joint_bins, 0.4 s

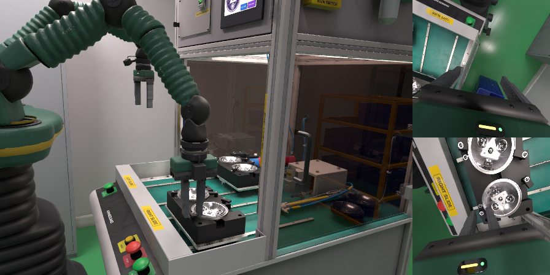R joints 20 50 -22 100 29 36 44, 424 -464 108, 0 1 -100, 97 -23 0, 26. L joints -2 35 3 76 -2 68 6, 571 158 316, 0 0 -100, 0 100 0, 110. Torso joints 789. Base. Camera 25 -1056 460, 58 79 -21, 81 -59 3

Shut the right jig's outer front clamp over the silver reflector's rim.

127 128 127 128 128 128 129 29 128 128 128 129 128 128 128 255 128 128 128 128
